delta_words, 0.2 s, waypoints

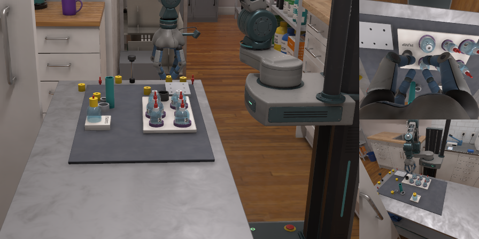R -31 602 1906, 0 100 -2, -59 -1 -81, 32, tips 0 -26 157, 25 0 157, 0 26 157, -26 0 158. Camera 743, 1 38 93, 100 -2 0

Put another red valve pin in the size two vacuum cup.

R right 19 down 11 away 54 tipaway 0 open 1t500500500i500500500r499500500
